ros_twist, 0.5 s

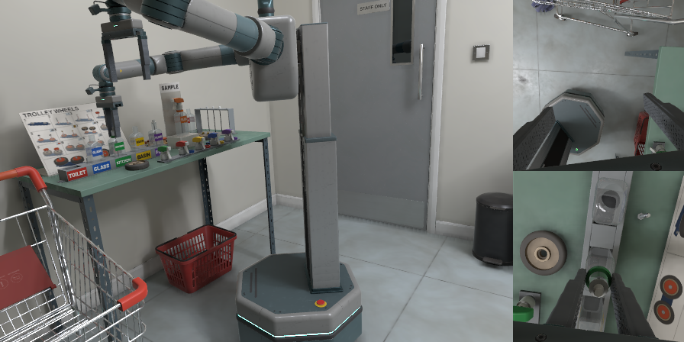R 745 -74 981, 0 0 -100, 80 -60 0, 36. L 510 329 1217, 0 0 -100, 90 -43 0, 128. Base. Camera 105 1580 1222, 2 -96 -26, -100 0 -8

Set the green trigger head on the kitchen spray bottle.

right_twist: {linear: {x: -0.001, y: -0.001, z: 0.022}, angular: {x: 0.00, y: 0.00, z: 0.00}}
right_gripper: {position: 0.048}
left_twist: {linear: {x: 0.000, y: 0.000, z: 0.000}, angular: {x: 0.00, y: 0.00, z: 0.00}}
left_gripper: {position: 0.128}
cmd_vel: {linear: {x: 0.000, y: 0.000}, angular: {z: 0.000}}
